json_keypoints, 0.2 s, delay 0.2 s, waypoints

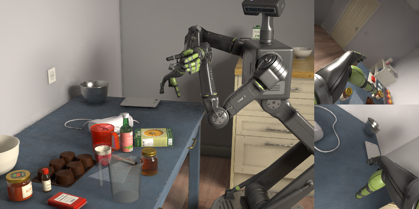R 466 -164 136, -1 0 -100, 71 -70 -1, 96, tips 15 -12 123, 24 105 124, 6 106 125, -10 40 66, -21 39 60. L 469 381 420, 87 48 -12, 48 -87 -4, 96, tips 15 12 123, 21 -106 124, 4 -106 125, -13 -107 122, -28 -104 102. Camera 588 2037 753, -2 -96 -29, -100 3 -1
{"right": {"points": [467.2, -164.0, 256.0, 424.4, -123.8, 136.4, 507.0, -205.2, 135.7], "thumb": [15.1, -12.3, 123.0], "index": [23.7, 105.4, 124.3], "middle": [6.1, 106.3, 125.3], "ring": [-10.2, 40.0, 66.3], "little": [-21.5, 39.3, 59.6]}, "left": {"points": [365.3, 323.1, 434.4, 497.2, 330.4, 417.4, 441.2, 431.9, 421.9], "thumb": [15.0, 12.0, 123.1], "index": [21.1, -105.7, 124.2], "middle": [4.0, -106.2, 125.3], "ring": [-12.6, -106.9, 121.5], "little": [-28.1, -104.4, 102.2]}}

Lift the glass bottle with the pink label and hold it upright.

{"right": {"points": [468.0, -163.9, 255.1, 425.2, -123.7, 135.4, 507.8, -205.1, 134.7], "thumb": [14.9, -12.0, 123.1], "index": [23.8, 105.4, 124.3], "middle": [5.4, 106.3, 125.3], "ring": [-10.2, 40.0, 66.2], "little": [-21.2, 39.3, 59.6]}, "left": {"points": [423.1, 307.8, 376.8, 553.2, 307.0, 347.9, 503.0, 411.6, 352.2]}}
